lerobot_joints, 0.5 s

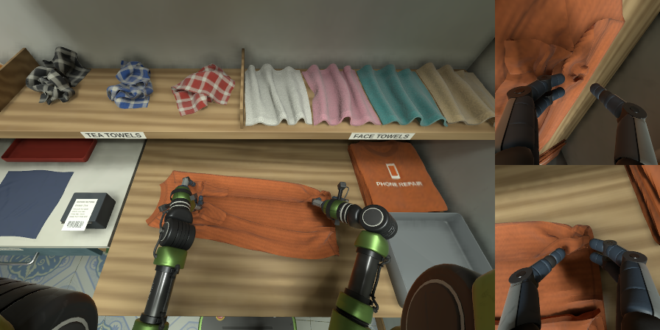R joints 26 -16 123 50 -86 62, 472 -287 63, 62 -8 -78, -13 -99 0, 36, tips 0 -27 145, 12 26 146, -12 26 146. L joints -9 -24 122 -41 -25 -124, 501 189 78, 65 -8 -75, 74 30 60, 37, tips 0 28 145, 12 -27 146, -12 -26 147. Torso joints 607. Base. Head 0 54. Camera 104 0 803, 58 0 -81, 0 -100 0
{"right_j1.pos": 25.8, "right_j2.pos": -16.3, "right_j3.pos": 122.6, "right_j4.pos": 49.6, "right_j5.pos": -85.7, "right_j6.pos": 62.4, "right_grip.pos": 29, "right_thumb_x.pos": 0.0, "right_thumb_y.pos": -27.3, "right_thumb_z.pos": 145.4, "right_index_x.pos": 11.5, "right_index_y.pos": 26.0, "right_index_z.pos": 146.4, "right_middle_x.pos": -11.5, "right_middle_y.pos": 26.0, "right_middle_z.pos": 146.4, "left_j1.pos": -8.8, "left_j2.pos": -24.1, "left_j3.pos": 122.5, "left_j4.pos": -40.6, "left_j5.pos": -25.2, "left_j6.pos": -124.1, "left_grip.pos": 30, "left_thumb_x.pos": 0.0, "left_thumb_y.pos": 27.9, "left_thumb_z.pos": 145.3, "left_index_x.pos": 11.5, "left_index_y.pos": -26.8, "left_index_z.pos": 146.3, "left_middle_x.pos": -11.5, "left_middle_y.pos": -26.4, "left_middle_z.pos": 146.5, "t1.pos": 606.8, "forward.pos": 0.0, "left.pos": 0.0, "turn_left.pos": 0.0, "pan.pos": 0.0, "tilt.pos": 54.5}

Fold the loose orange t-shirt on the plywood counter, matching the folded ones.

{"right_j1.pos": 27.4, "right_j2.pos": -18.5, "right_j3.pos": 130.1, "right_j4.pos": 50.0, "right_j5.pos": -90.4, "right_j6.pos": 65.6, "right_grip.pos": 29, "right_thumb_x.pos": 0.0, "right_thumb_y.pos": -27.3, "right_thumb_z.pos": 145.4, "right_index_x.pos": 11.5, "right_index_y.pos": 26.1, "right_index_z.pos": 146.6, "right_middle_x.pos": -11.5, "right_middle_y.pos": 26.1, "right_middle_z.pos": 146.5, "left_j1.pos": -8.9, "left_j2.pos": -27.4, "left_j3.pos": 129.4, "left_j4.pos": -36.3, "left_j5.pos": -28.1, "left_j6.pos": -129.0, "left_grip.pos": 30, "left_thumb_x.pos": 0.0, "left_thumb_y.pos": 27.8, "left_thumb_z.pos": 145.2, "left_index_x.pos": 11.5, "left_index_y.pos": -26.7, "left_index_z.pos": 146.4, "left_middle_x.pos": -11.5, "left_middle_y.pos": -27.0, "left_middle_z.pos": 146.9, "t1.pos": 606.8, "forward.pos": -0.1, "left.pos": 0.0, "turn_left.pos": 0.0, "pan.pos": 0.0, "tilt.pos": 54.5}
